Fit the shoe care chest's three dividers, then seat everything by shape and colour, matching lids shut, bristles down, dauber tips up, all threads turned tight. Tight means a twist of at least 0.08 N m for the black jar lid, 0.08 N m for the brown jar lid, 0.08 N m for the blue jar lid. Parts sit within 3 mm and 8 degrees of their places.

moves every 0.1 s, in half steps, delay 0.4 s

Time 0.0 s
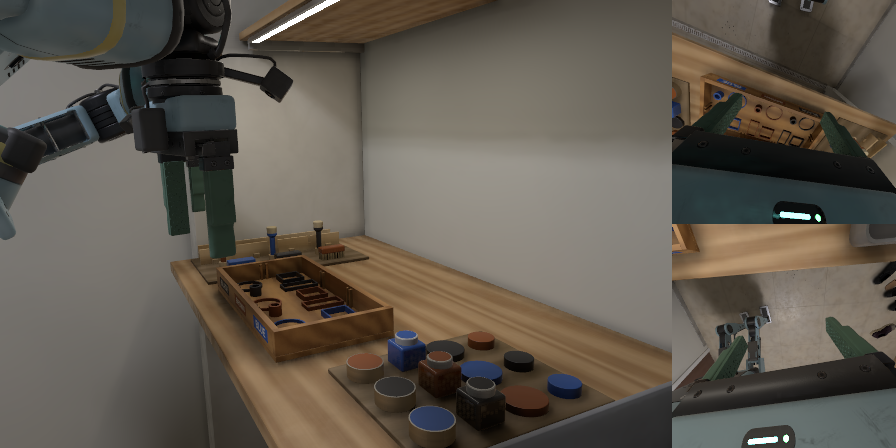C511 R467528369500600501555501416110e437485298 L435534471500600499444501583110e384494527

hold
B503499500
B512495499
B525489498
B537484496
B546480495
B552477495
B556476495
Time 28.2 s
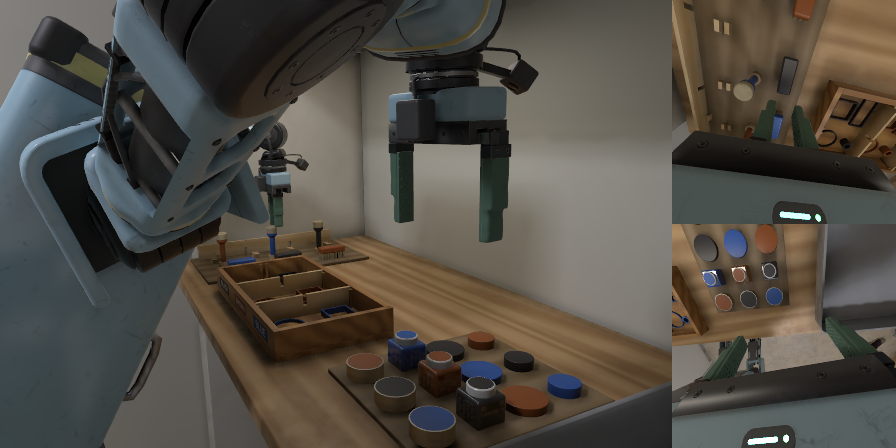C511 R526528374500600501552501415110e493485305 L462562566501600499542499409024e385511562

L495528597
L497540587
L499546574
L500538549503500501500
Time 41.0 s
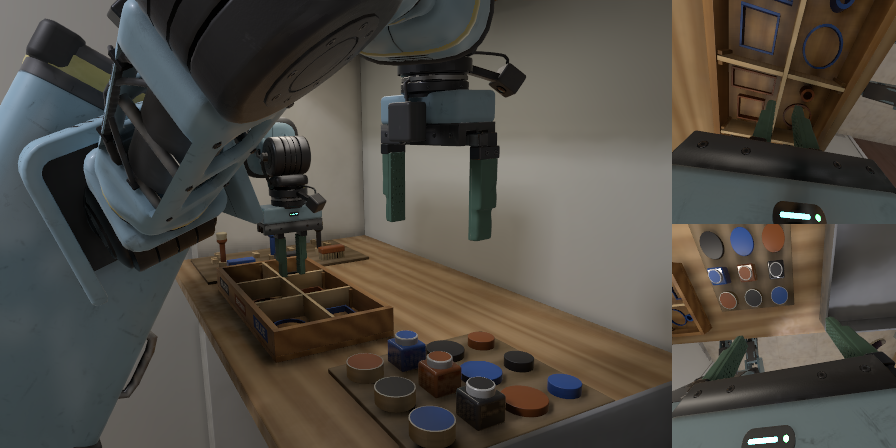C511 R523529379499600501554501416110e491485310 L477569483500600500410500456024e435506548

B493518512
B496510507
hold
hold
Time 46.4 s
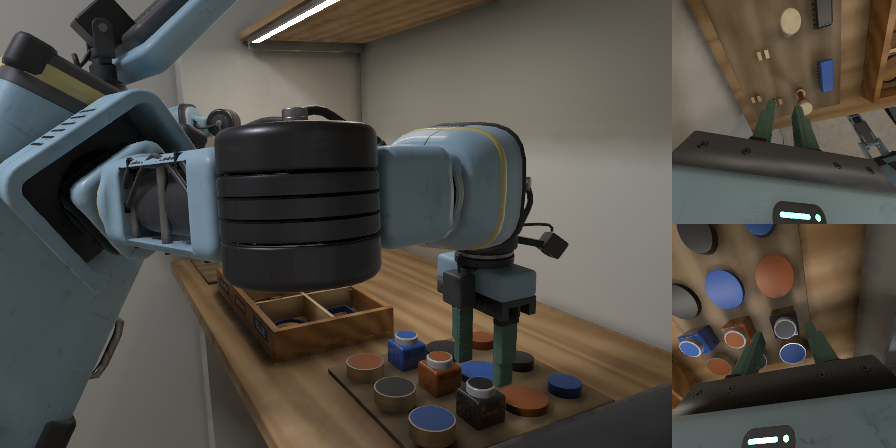C511 R540574389500600501542500409056e494513327 L432554575500600500497500400024e355507573

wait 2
R499516498
R499534498
R499546498
R499548498
R500536500
R500518500
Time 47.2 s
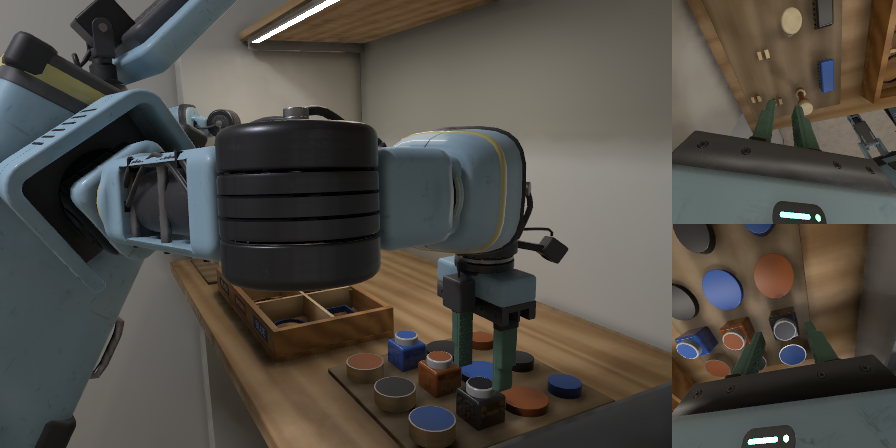C511 R540577389500600501542500409056e494513327 L432554575500600500497500400024e355507573

R498508501
R500502500
hold
hold
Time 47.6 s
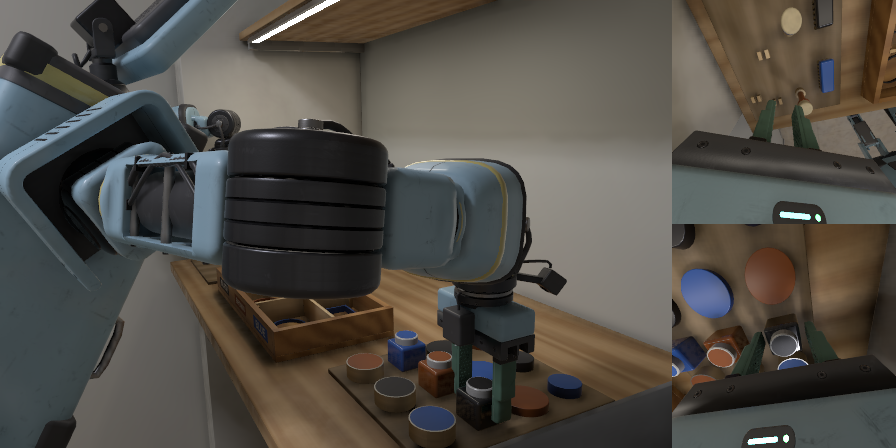C511 R540585389500600501542500409056e495514327 L432554575500600500497500400024e355507573

R500500500500500500474
hold
hold
hold
hold
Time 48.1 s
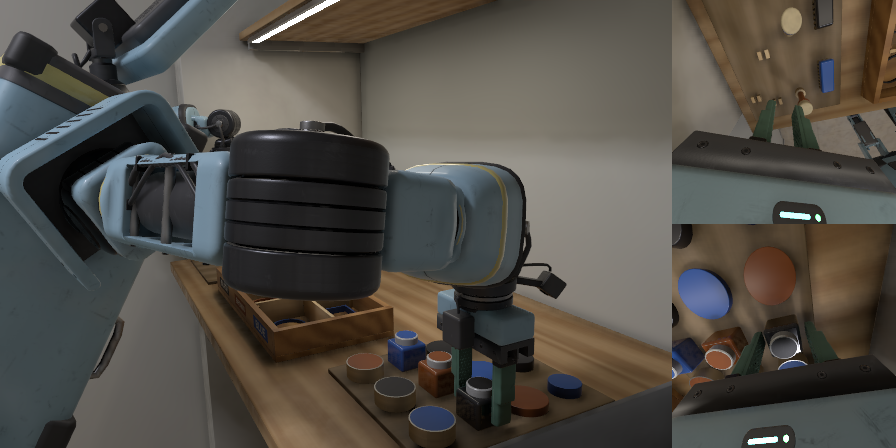C511 R540586389500600500542500409056e495515327 L432554575500600500497500400024e355507573

hold
R497484503
R495464509
R491442521
R483428534
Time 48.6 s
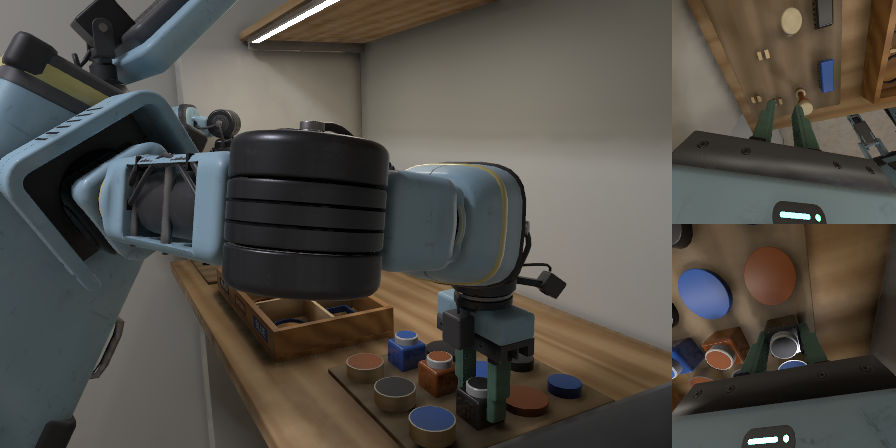C511 R540586389500600501542500409041e495515327 L432554575500600500497500400024e355507573

R474434553
R465450570
R460472584
R457490594e555586575
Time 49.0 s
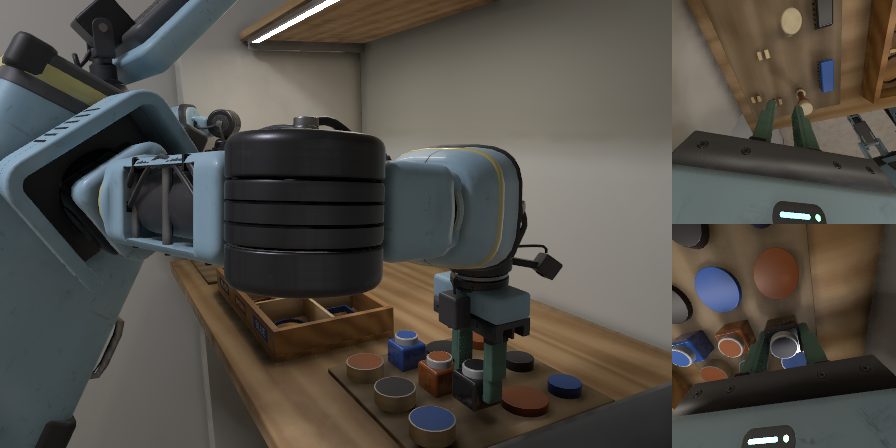C511 R539579391500600501542500409041e495514327 L432554575500600500497500400024e355507573

R452496598e554560582
R452496598e552528583
R453496600e550510584
R453496600e546498589
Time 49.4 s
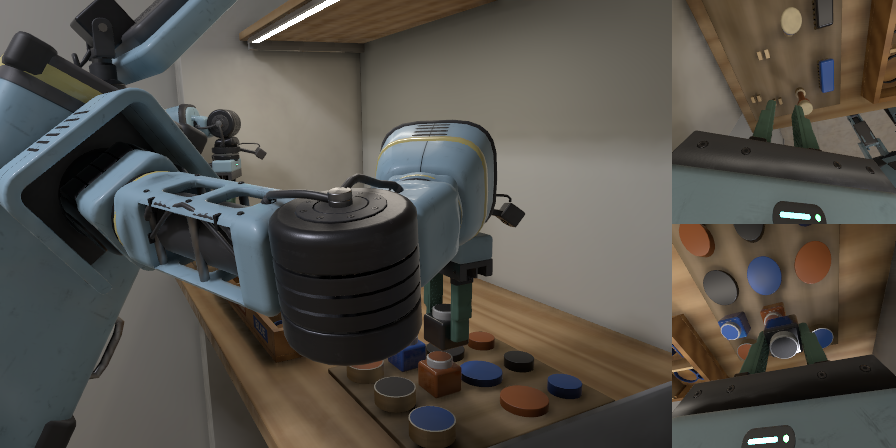C511 R531567405500600501542501409041e503528335 L432554575500600500497500400024e355507573

R451496601e541488589
R452496598502500499500e535476596
R452496598e530468593
R452496598e525458596
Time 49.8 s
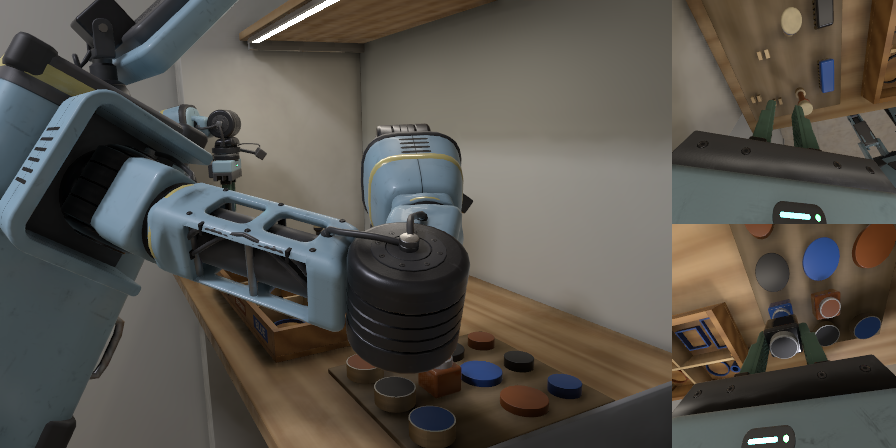C511 R521567427500600500542500409041e514537354 L432554575500600500497500400024e355507573

R452494598e517454599
R452494598e508470602
R452496598e498488606
R452496598e491482604
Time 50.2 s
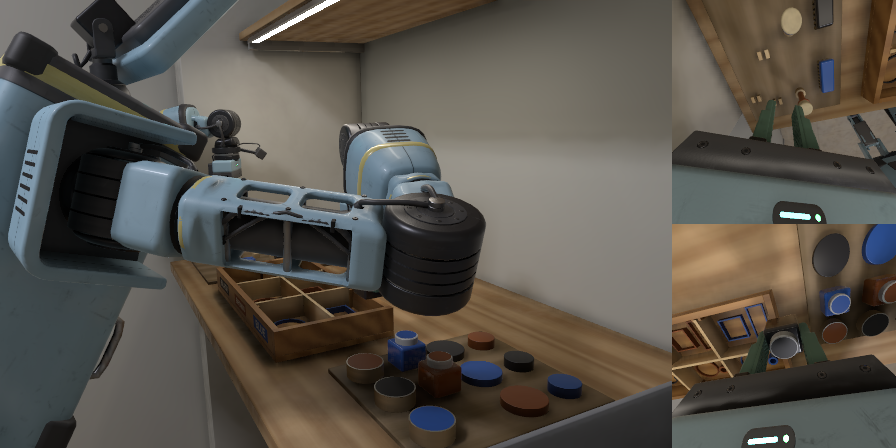C511 R510566449500600500542500409041e522532375 L432554575500600500497500400024e355507573

R452494598e486470600
R451494599e476478604
R451496599e468490600
R452496598e461492599
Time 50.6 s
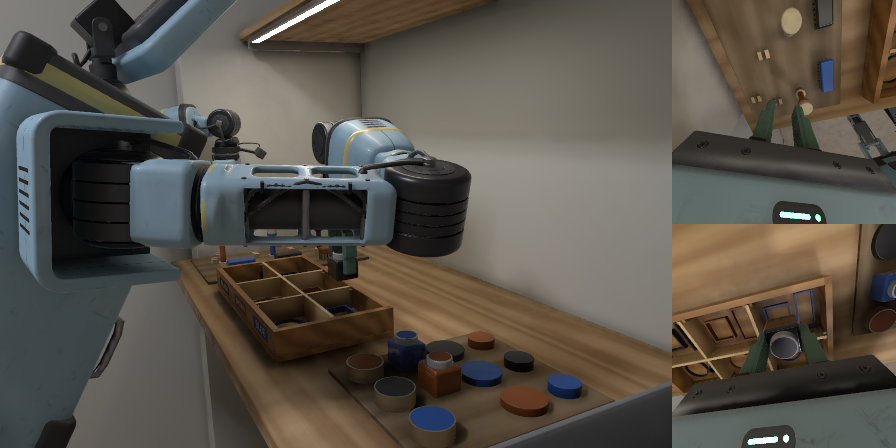C511 R501565468500600500542500409041e524525398 L432554575500600500497500400024e355507573

R452494598e452492598
R452496598e448494591
R452496598e439490591
R455504593e437496580
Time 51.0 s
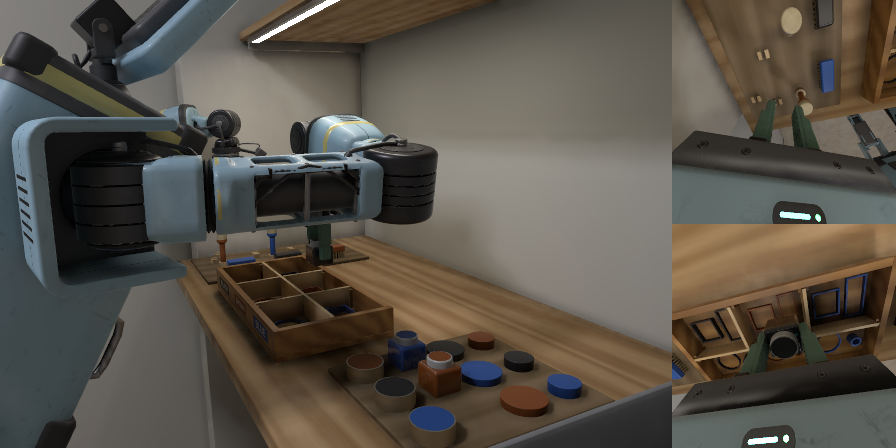C511 R489564492500600500542500409041e519521422 L432554575500600500497500400024e355507573

R461518582e439502569
R470534566
R484534541
R494530517
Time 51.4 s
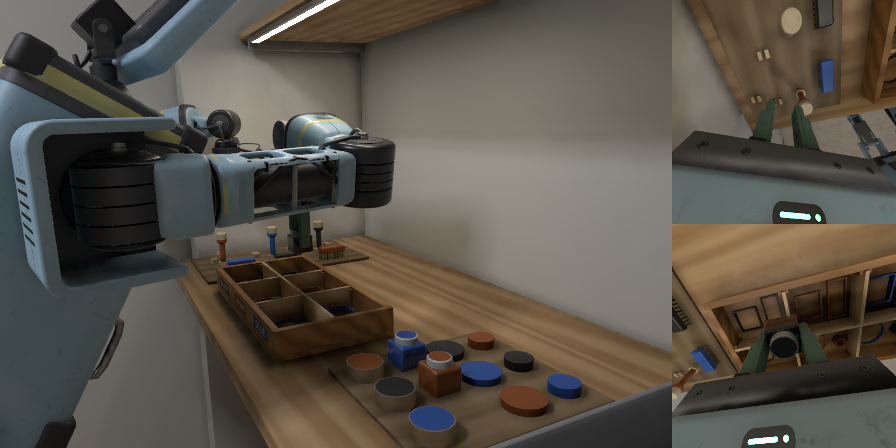C511 R478564513500600500542500409041e507519443 L432554575500600500497500400024e355507573

R500518504
R501510502
hold
hold
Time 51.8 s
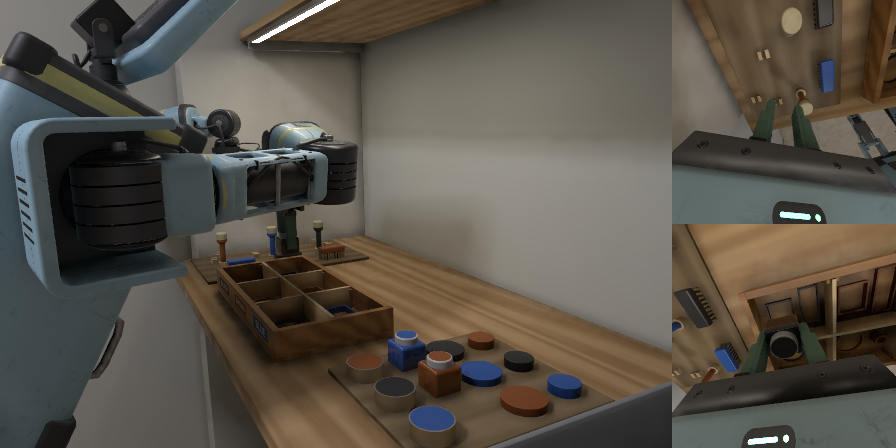C511 R471569528501600500542500409041e496520454 L432554575500600500497500400024e355507573

hold
hold
hold
hold
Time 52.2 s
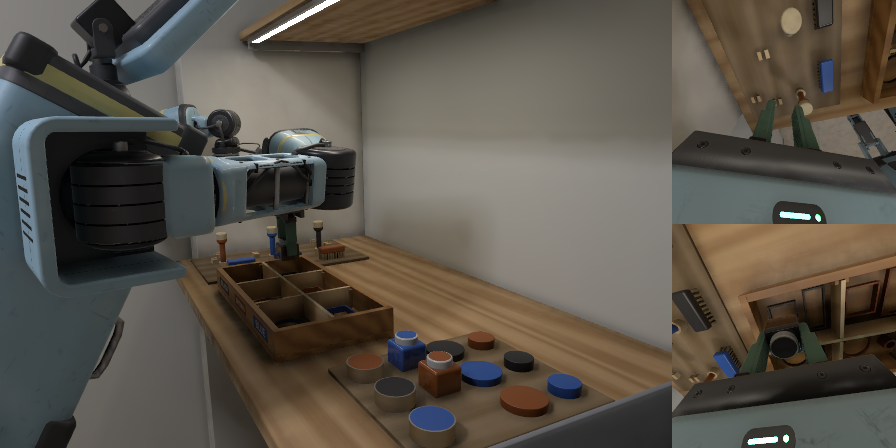C511 R471572529501600501542500409041e495522455 L432554575500600500497500400024e355507573

hold
R500514500
R503532501
R503542501
R503542501
R500532500
R500518500
hold
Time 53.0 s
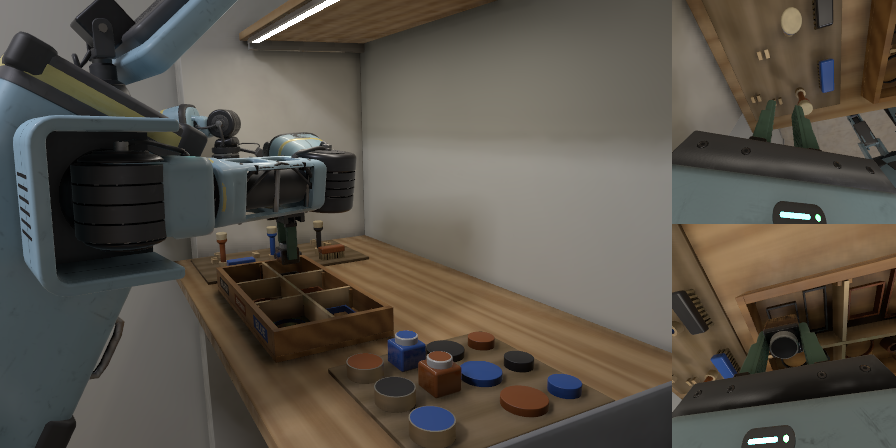C511 R472575529501600501542500409041e495524455 L432554575500600500497500400024e355507573

hold
hold
hold
R500504500
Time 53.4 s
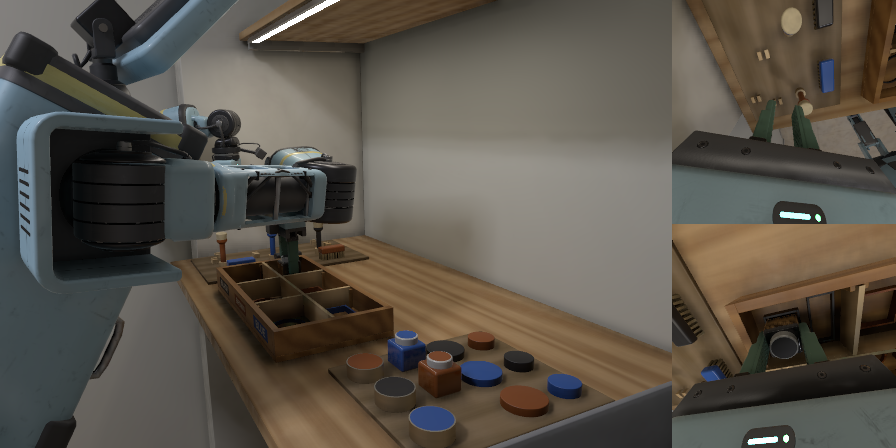C511 R472582529501600501542500409041e495528455 L432554575500600500497500400024e355507573

R500510500
R500512500
R500508500
hold
hold
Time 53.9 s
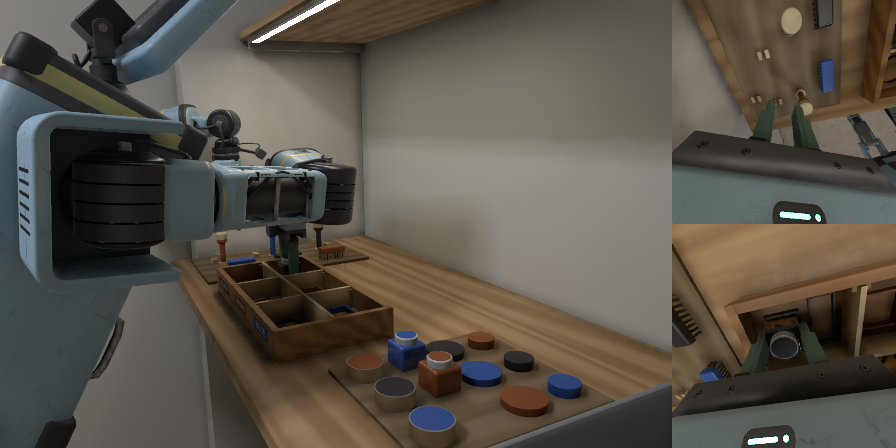C511 R472583529501600501542500409041e495528455 L432554575500600500497500400024e355507573

R500500500501500502510
R500500500501500502508
hold
hold
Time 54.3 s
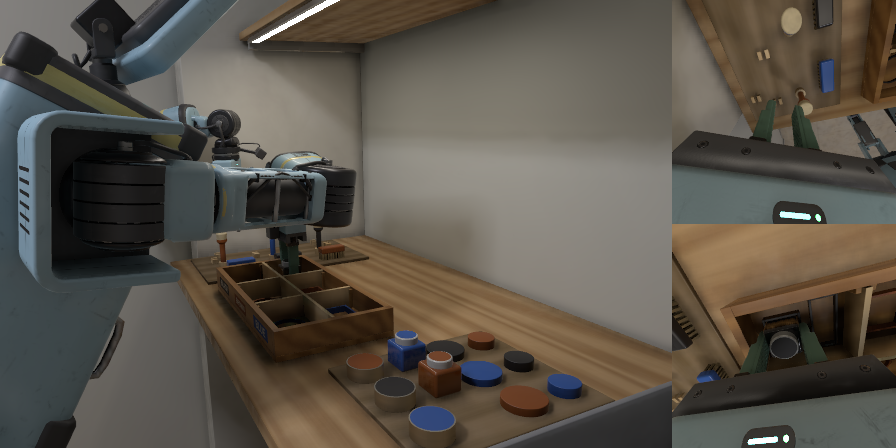C511 R472585529501600501542500409041e495529455 L432554575500600500497500400024e355507573

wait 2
R500484500
R500464500e503474501
R499436498e504460500
R503418492e507454497
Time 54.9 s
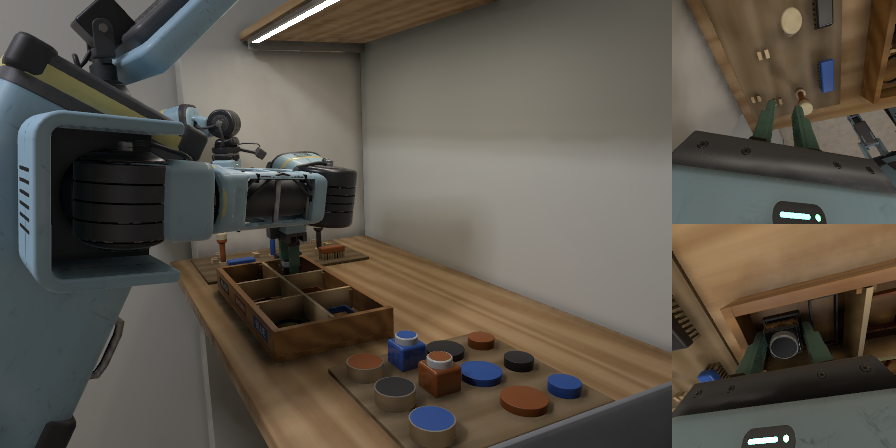C511 R472584529500600501542501409049e495530454 L432554575500600500497500400024e355507573

R512418476
R523434454
R533462431
R542486415
